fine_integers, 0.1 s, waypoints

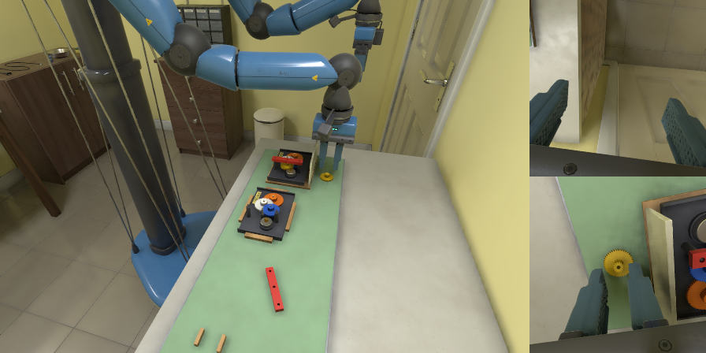R 579 -52 913, 0 0 -100, -100 -9 0, 24. L 595 226 1061, 0 0 -100, 0 100 0, 94. Base. Camera 642 -655 1312, -30 74 -60, 93 36 -2
57934,-5248,91257,23127,-21235,9,2356,59536,22605,106060,1,-31409,2,9400,0,0,0

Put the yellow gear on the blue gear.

57772,-5246,89085,23100,-21264,7,1856,59544,22601,106066,1,-31413,-1,9400,-8,9,5
